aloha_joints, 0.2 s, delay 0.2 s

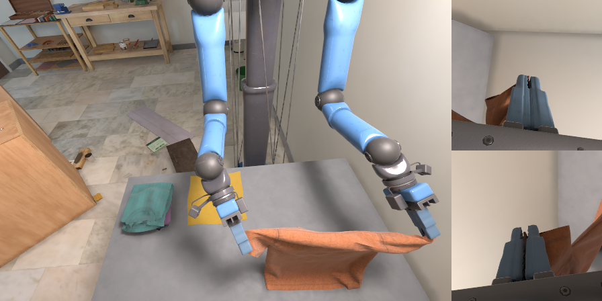R joints 4 11 95 29 -55 -110, 673 -172 1090, 78 34 -53, -56 0 -83, 7. L joints 0 11 95 -25 -53 -74, 676 288 1090, 78 34 -53, 56 0 83, 3. Torso joints 840. Base. Camera 850 -199 1643, -68 0 -73, 7 100 -6
[-0.007, 0.196, 1.657, -0.443, -0.925, -1.292, 0.03, 0.074, 0.189, 1.665, 0.501, -0.955, -1.919, 0.07, 0.840, 0.000, 0.000, 0.000]

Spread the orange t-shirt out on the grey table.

[-0.007, 0.037, 1.727, -0.477, -0.851, -1.247, 0.05, 0.082, 0.036, 1.732, 0.536, -0.894, -1.974, 0.06, 0.840, 0.000, 0.000, 0.000]
